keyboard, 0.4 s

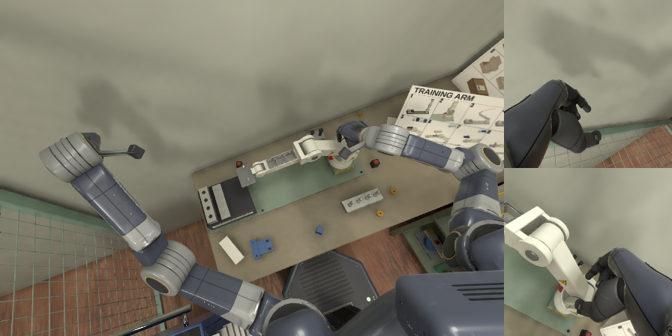R 219 782 408, 0 100 0, -36 0 93, 23, tips 15 20 124, 15 73 126, 7 43 74, -10 40 66, -21 39 59. L -471 521 259, -47 87 -17, 33 0 -94, 21, tips 15 -21 125, 15 -72 126, 6 -44 75, -10 -40 66, -21 -39 60. Base. Camera 1065, -12 91 40, 99 13 0

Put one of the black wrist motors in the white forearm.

R> d76 f50 w20 e1
